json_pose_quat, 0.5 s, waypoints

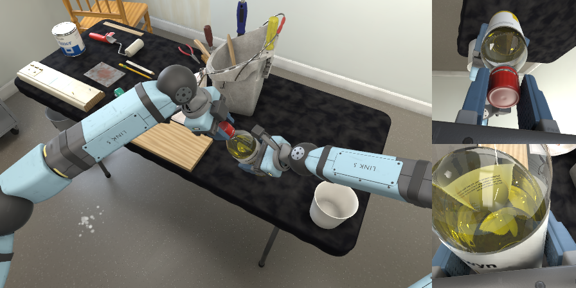R 539 -387 178, 64 51 -57, 75 -58 32, 73. L 543 -308 313, -3 -51 -86, 83 -49 26, 34. Camera 125 -198 829, 58 -13 -80, -25 -97 -3
{"right": {"position": [0.539, -0.387, 0.178], "rotation": [0.065, -0.762, -0.453, -0.458], "gripper": 0.073}, "left": {"position": [0.543, -0.308, 0.313], "rotation": [0.224, 0.853, 0.451, -0.138], "gripper": 0.034}}

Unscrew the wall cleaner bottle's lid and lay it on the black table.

{"right": {"position": [0.539, -0.387, 0.179], "rotation": [0.064, -0.764, -0.451, -0.457], "gripper": 0.067}, "left": {"position": [0.542, -0.306, 0.318], "rotation": [0.176, 0.696, 0.668, -0.197], "gripper": 0.000}}
